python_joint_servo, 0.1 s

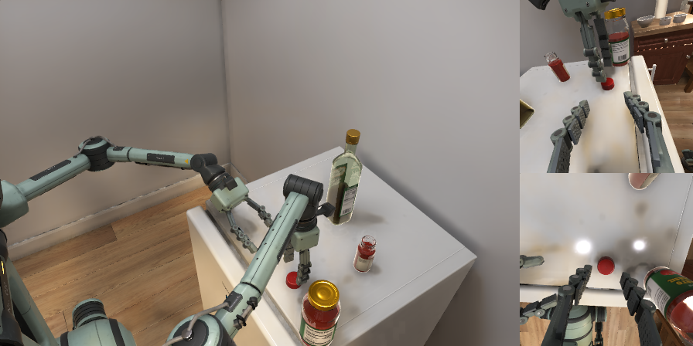R joints 112 28 -107 64 -70 93 42, 668 -191 67, 0 0 -100, -15 -99 0, 54. L joints 79 32 -74 86 -67 45 -37, 650 -78 63, 19 -87 -46, -98 -22 0, 65. Torso joints 268. Camera 317 -608 832, 39 64 -66, 85 -52 0
right.servo_j([1.947, 0.490, -1.864, 1.116, -1.226, 1.623, 0.739])
right.gripper.move(0.054)
left.servo_j([1.378, 0.566, -1.287, 1.508, -1.166, 0.778, -0.654])
left.gripper.move(0.065)
torso.move(0.268)

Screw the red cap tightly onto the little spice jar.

right.servo_j([1.953, 0.487, -1.892, 1.116, -1.210, 1.604, 0.707])
left.servo_j([1.377, 0.565, -1.288, 1.507, -1.166, 0.777, -0.655])
